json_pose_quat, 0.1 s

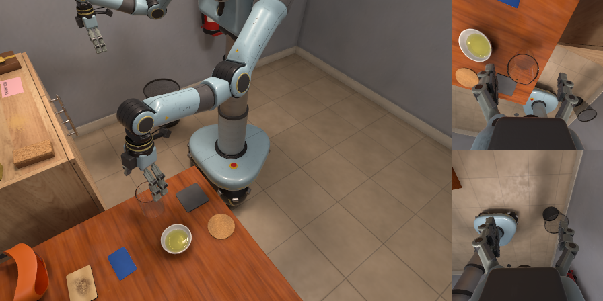R 486 -407 111, 0 0 -100, 0 -100 0, 104. L 632 416 117, 15 5 -99, 33 -94 0, 104. Camera 720 905 777, -40 -53 -75, -82 58 3
{"right": {"position": [0.486, -0.407, 0.111], "rotation": [0.000, -1.000, 0.000, -0.001], "gripper": 0.104}, "left": {"position": [0.632, 0.416, 0.117], "rotation": [0.012, -0.982, -0.169, -0.078], "gripper": 0.104}}

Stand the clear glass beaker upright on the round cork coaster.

{"right": {"position": [0.485, -0.407, 0.094], "rotation": [0.001, -1.000, 0.000, 0.001]}, "left": {"rotation": [0.012, -0.983, -0.169, -0.077]}}
